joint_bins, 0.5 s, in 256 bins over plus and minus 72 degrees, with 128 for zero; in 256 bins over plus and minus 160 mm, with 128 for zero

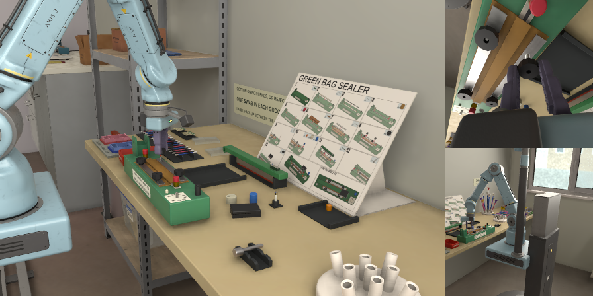R joints 11 27 27 129 -33 34 -107, 437 69 97, 0 0 -100, 73 68 0, 23. Torso joints 456. Base. Camera 79 -977 417, 44 85 -28, 89 -46 0

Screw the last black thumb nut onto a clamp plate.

127 129 127 128 127 128 129 0 128 128 128 128
